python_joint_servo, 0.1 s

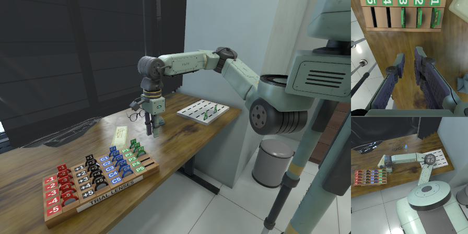R joints 49 107 -82 122 -72 88 3, 609 103 110, 1 0 -100, 95 -32 1, 18. Torso joints 579. Base. Camera 237 523 451, 49 -75 -44, -83 -55 2
arm.servo_j([0.851, 1.865, -1.423, 2.133, -1.249, 1.532, 0.051])
arm.gripper.move(0.018)
torso.move(0.579)
base.move(0.000, 0.000, 0.000)

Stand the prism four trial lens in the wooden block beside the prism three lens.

arm.servo_j([1.015, 1.840, -1.390, 2.182, -1.245, 1.559, -0.075])
